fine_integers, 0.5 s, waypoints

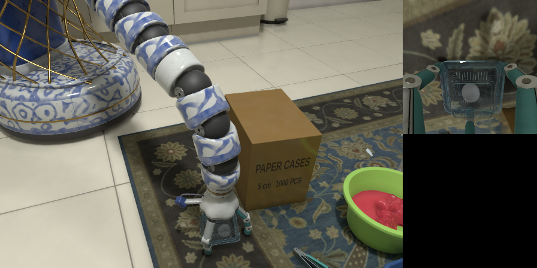R 755 -493 22, 0 0 -100, 20 98 0, 111, tips 0 -56 148, 50 31 149, -64 37 147. Camera 858 -1006 693, -22 79 -58, 96 27 0
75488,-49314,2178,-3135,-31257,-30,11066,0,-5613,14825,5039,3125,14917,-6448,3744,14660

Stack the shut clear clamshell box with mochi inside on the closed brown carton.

75486,-49372,2144,-3138,-31304,26,10785,0,-6313,14625,5937,3423,14617,-4595,2645,14667
